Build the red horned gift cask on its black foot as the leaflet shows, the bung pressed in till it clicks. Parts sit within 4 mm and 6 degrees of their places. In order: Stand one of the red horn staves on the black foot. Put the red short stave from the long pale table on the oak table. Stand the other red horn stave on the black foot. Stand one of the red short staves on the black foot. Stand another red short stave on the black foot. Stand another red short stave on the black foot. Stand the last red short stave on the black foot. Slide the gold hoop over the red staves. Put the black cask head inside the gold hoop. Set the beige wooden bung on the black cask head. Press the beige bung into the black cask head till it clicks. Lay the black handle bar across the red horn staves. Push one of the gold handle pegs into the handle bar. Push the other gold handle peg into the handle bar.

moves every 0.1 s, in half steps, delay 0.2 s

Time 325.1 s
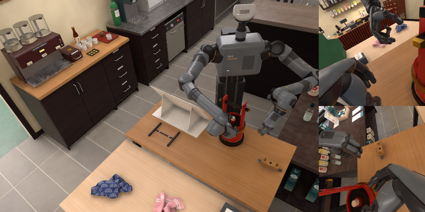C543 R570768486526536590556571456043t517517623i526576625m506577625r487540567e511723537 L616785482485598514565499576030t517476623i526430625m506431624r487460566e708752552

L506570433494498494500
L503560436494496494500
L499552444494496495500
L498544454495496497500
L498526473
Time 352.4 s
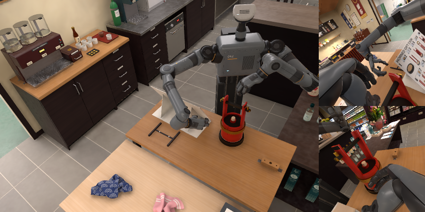C543 R530778512524554581588523459043t517517623i526576625m506577625r487540567e484724566 L592736515479597509592517534023t516473624i525433624m506433625r487459567e695747538

L599536456507498529500
L599540461506494527500
L597544463504492526500
L594548466503490524500
L588554468503486522500
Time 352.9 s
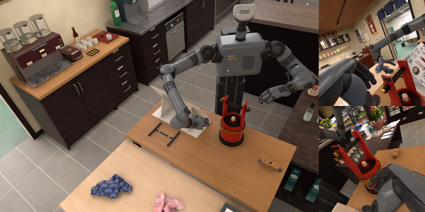C543 R530778512524554581588523459043t517517623i526576625m506577625r487540567e484724566 L619745503451586514583541537023t516473624i525433624m506433625r487459567e708763563

L577558472503484516500
L564558478502486512500
L548558485500488508500
L532556490501492504500
L517536495500496500500
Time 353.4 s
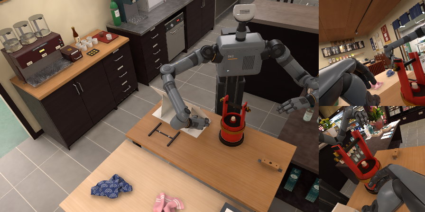C543 R530778512524554581588523459043t517517623i526576625m506577625r487540567e484724566 L642760495434575508568555548023t516473624i525433624m506433625r487459567e707773580

hold
hold
hold
hold
hold
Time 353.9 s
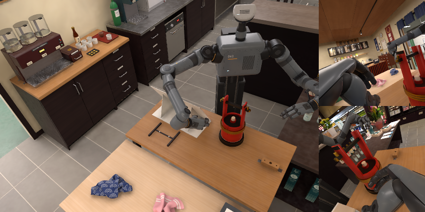C543 R530778512524554581588523459043t517517623i526576625m506577625r487540567e484724566 L647768493432574505565556551023t516473624i525433624m506433625r487459567e706775584

hold
hold
hold
hold
hold
